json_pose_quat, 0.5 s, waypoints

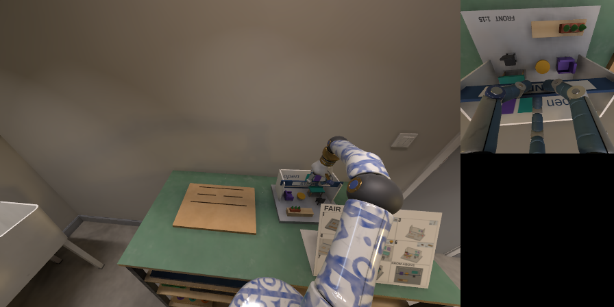R 632 -216 1034, 11 6 -99, 48 87 10, 21, tips 0 -20 147, 17 10 147, -14 8 147. Base. Camera 28 159 1621, 81 8 -58, 10 -100 0
{"arm": {"position": [0.632, -0.216, 1.034], "rotation": [0.047, 0.252, 0.966, 0.042], "gripper": 0.021, "thumb": [0.000, -0.020, 0.147], "index": [0.017, 0.010, 0.147], "middle": [-0.014, 0.008, 0.147]}, "base": [0.000, 0.000, 0.000]}

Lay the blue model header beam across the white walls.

{"arm": {"position": [0.629, -0.215, 1.067], "gripper": 0.047, "thumb": [0.000, -0.032, 0.147], "index": [0.027, 0.015, 0.147], "middle": [-0.027, 0.016, 0.147]}}
